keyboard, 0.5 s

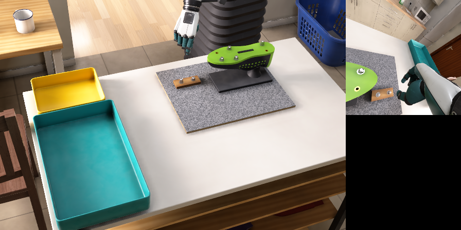R 101 1067 1397, 0 100 1, -25 1 -97, 12, tips 15 28 124, 15 66 125, 6 43 74, -10 40 66, -21 39 60. Base. Camera 2097, 3 71 70, 100 -4 0

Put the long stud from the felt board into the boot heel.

> a16 f91 s5 q3
